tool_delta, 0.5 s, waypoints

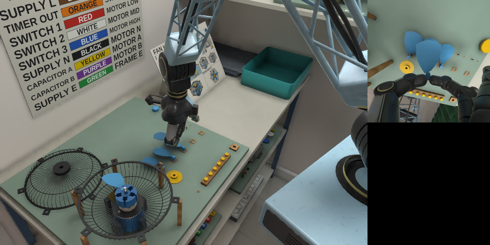R -10 642 717, 1 100 4, 34 -4 94, 4, tips 0 -16 158, 30 124 158, 0 11 160, -30 113 166. Base. Camera 763, 1 63 78, 100 -2 0

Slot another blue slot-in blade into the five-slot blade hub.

R536331412500501451496t500505497i500500500m500493497r500505496 B500500500
